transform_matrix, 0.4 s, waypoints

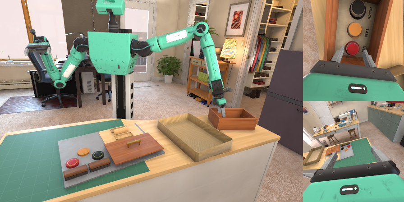R 412 -346 1154, 78 56 -28, 57 -82 -8, 110. L 170 835 809, -7 33 -94, 97 25 1, 61. Base. Camera 1338 579 1293, -91 -19 -36, -22 97 5
right matrix: 0.270 0.567 0.778 0.412 0.095 -0.820 0.565 -0.346 0.958 -0.078 -0.276 1.154; gripper: 0.110
left matrix: -0.244 0.967 -0.072 0.170 0.911 0.253 0.326 0.835 0.333 0.014 -0.943 0.809; gripper: 0.061
base: 0.000 0.000 0.000

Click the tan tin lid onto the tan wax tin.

right matrix: 0.271 0.568 0.777 0.412 0.094 -0.819 0.565 -0.347 0.958 -0.080 -0.276 1.154
left matrix: -0.065 0.998 -0.008 0.214 0.940 0.064 0.334 0.777 0.334 0.014 -0.942 0.860; gripper: 0.073
